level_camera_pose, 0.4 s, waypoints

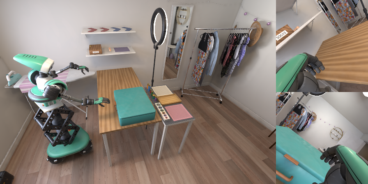R -324 906 1052, 59 78 21, 74 -62 27, 63, tips 15 8 124, 21 86 126, 4 86 125, -12 86 122, -27 88 109. L -722 848 1657, 20 95 23, -61 31 -73, 44, tips 15 -17 124, 21 -76 125, 4 -77 125, -13 -77 121, -27 -79 109. Base. Camera 1895, 1 58 82, 100 -2 0
R419726513559578521574438527063t500500500i500500500m500500500r500500500l500500500 L320712664520595523439531427044t500500500i500500500m500500500r500500500l500500500 B500500500

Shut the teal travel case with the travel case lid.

R418721507550584519579446529063r500501500 Lt500499500r500499500
